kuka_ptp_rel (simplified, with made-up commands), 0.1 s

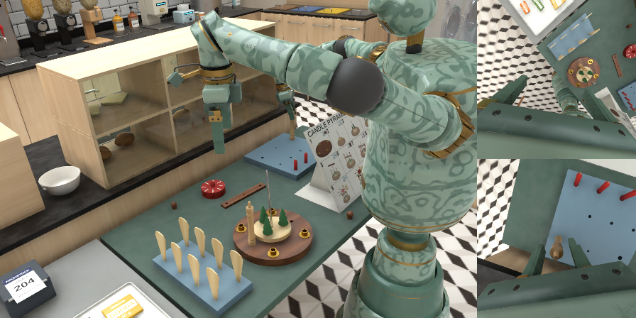R joints 85 80 -101 68 -116 101 -36, 342 -624 148, -25 4 -97, 13 99 0, 46. L joints 135 38 -113 78 162 -123 79, 507 266 480, 0 0 -100, 0 -100 0, 110. Torso joints 369. Base. Camera 374 1056 853, 12 -87 -48, -99 -9 -7

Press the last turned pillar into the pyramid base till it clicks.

R: PTP_REL {A1 -0.09, A2 -0.08, A3 0.00, A4 -0.15, A5 0.09, A6 -0.09, A7 -0.03}
R: GRIP(10.3)
